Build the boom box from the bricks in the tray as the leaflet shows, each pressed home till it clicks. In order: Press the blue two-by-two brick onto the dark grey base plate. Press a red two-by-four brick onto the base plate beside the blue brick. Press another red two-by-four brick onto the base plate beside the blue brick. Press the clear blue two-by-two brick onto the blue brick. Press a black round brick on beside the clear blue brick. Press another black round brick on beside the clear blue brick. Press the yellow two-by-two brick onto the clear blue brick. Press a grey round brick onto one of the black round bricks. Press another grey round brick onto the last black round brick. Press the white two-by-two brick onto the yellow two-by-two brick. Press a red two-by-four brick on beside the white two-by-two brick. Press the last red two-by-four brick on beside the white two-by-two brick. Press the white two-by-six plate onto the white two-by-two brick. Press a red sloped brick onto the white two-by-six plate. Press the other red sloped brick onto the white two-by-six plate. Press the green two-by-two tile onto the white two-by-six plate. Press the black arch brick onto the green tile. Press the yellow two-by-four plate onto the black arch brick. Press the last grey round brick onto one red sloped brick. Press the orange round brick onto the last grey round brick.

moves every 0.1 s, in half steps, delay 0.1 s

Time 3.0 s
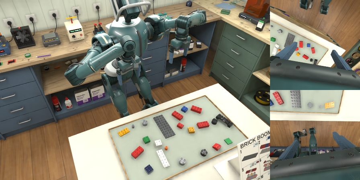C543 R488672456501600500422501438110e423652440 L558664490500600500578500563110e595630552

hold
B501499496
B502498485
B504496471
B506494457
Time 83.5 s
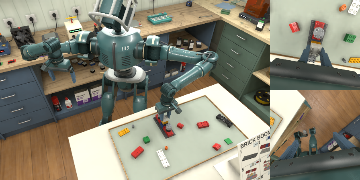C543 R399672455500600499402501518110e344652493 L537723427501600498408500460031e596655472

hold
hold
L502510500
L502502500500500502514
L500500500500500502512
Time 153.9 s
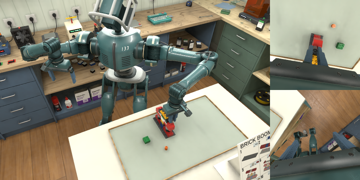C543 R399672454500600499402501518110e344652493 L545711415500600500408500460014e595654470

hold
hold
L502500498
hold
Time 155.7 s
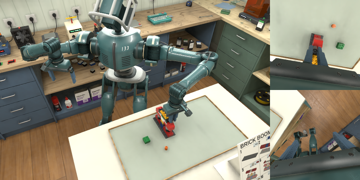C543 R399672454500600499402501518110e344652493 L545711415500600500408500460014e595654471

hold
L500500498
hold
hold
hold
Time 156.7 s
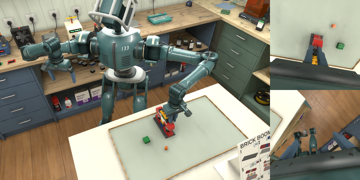C543 R399672454500600499402501518110e344652493 L545713415500600500408500460014e595654470

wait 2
L500504500
L500500500500500500515
L500500500500500500512
hold
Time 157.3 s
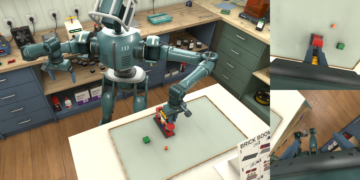C543 R399673454500600500402501518110e344652493 L545713415500600500408500460021e595654470

hold
L500496500
L500480500
L498460496
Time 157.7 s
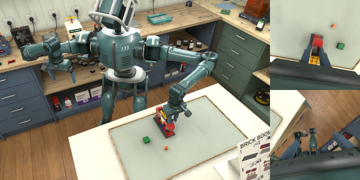C543 R399672454500600499402501518110e344652493 L545712415500600500408500460026e595654470

L493446476
L484448451
L475484425e458472440
L472532413500498500504
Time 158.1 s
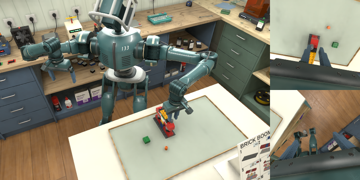C543 R399672454500600499402501518110e344652493 L542701407500600500408500460026e589649462

L477572425
L484596447
L489594468
L493580478
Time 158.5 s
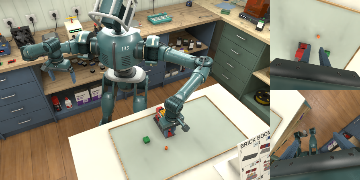C543 R399672454500600499402500518110e344652493 L538717393500600501409500459026e581653451

L497562486
L498544494
L500522498
hold
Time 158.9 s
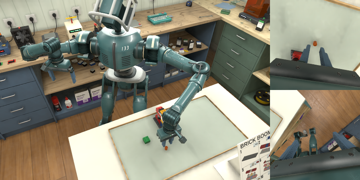C543 R399672454500600499402501518110e344652493 L537729390500600500409500460030e579657449

L500500500
hold
L500504500
L500516500
L500528502e496506496
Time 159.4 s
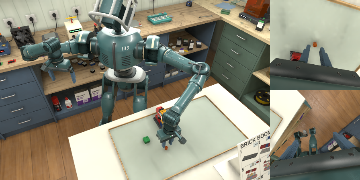C543 R399672454500600499402501518110e344652493 L537730390500600500409500459030e578657449

L500534502e494504496
L500532500
L500526500
L500520500500500500477
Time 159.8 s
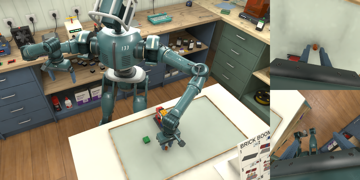C543 R399673454500600499402501518110e344652493 L537737390500600500409500460030e577659448

hold
L500502500
hold
hold
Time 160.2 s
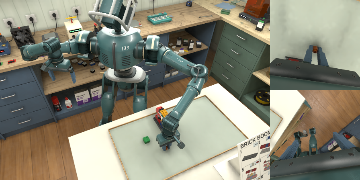C543 R399672454500600499402501518110e344652493 L537739390500600500409500460015e577659448

hold
L500496500
L500480500
L502460502
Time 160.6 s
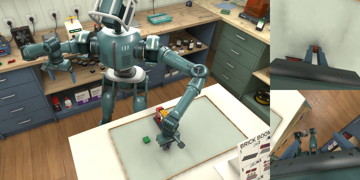C543 R399672454500600500402501518110e344652493 L537737390500600500409500460015e578659448

L504436508
L505416516
L509402526
L512394539
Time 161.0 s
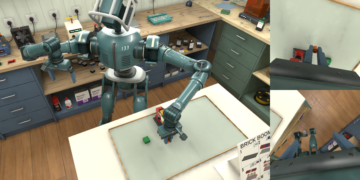C543 R399672454500600500402501518110e344652493 L538720394500600500409500460015e582653453

L518406557
L521430571
L523464575
L521494569
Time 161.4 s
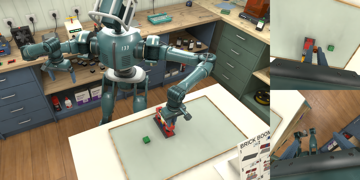C543 R399672454501600500402501518110e344652493 L543704408500600499409500460015e591651465

L514514549
L509522528
L504516512
hold
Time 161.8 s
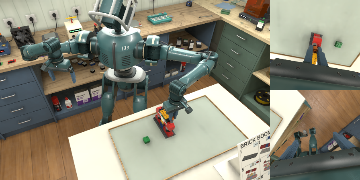C543 R399672454500600500402501518110e344652493 L545707415500600500409500460015e595654471

hold
L500512500
L500522502
L500516502
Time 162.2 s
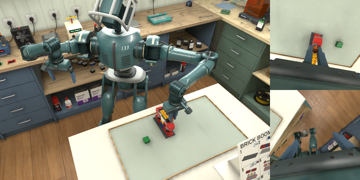C543 R399672454500600499402501518110e344652493 L545709415500600500409500459015e595654471

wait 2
L500504500
L500500500500500500514
L500500500500500500512
hold
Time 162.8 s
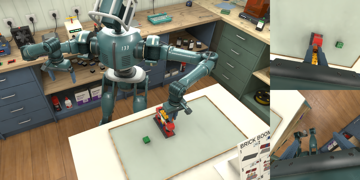C543 R399673454500600500402501518110e344652493 L545709415500600500409500460023e595654471

hold
L500496500
L500484500
L500466500500500500540e498486500
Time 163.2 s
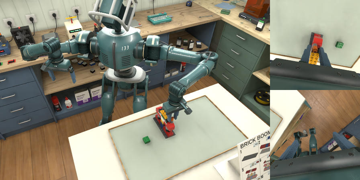C543 R399672454500600499402501518110e344652493 L545708415500600500409500459027e595654471

L500448502500500500540
L498436510500500500539
L493438532
L490448554
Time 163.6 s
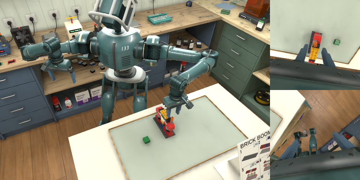C543 R399672454500600499402501518110e344652493 L544696417500600500409500459053e595651472

L490462560
L490476556
L490486544
L493490532
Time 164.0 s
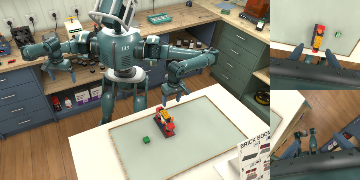C543 R399672454500600499402501518110e344652493 L542689429500600499409500459070e597652477

L497494516
hold
hold
hold
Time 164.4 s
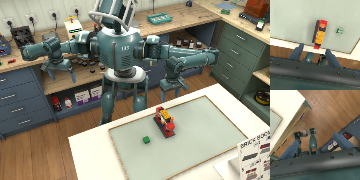C543 R399672454500600499402501518110e344652493 L541688432500600500409500459070e598652478

hold
hold
hold
hold
